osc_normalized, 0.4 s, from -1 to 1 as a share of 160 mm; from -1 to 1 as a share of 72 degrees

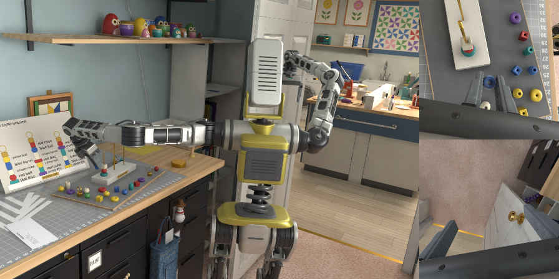R 471 -172 394, 0 0 -100, 0 100 0, 110. L 95 669 121, 37 -34 -86, -68 -74 0, 20. Base. Camera -1425 215 719, 96 -1 -29, 1 -100 7

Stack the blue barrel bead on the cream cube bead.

[0.000, 0.000, 0.000, 0.000, 0.000, 0.000, -1.00, 0.328, 0.018, 0.328, -0.001, -0.006, 0.268, 1.00, 0.000, 0.000, 0.000]
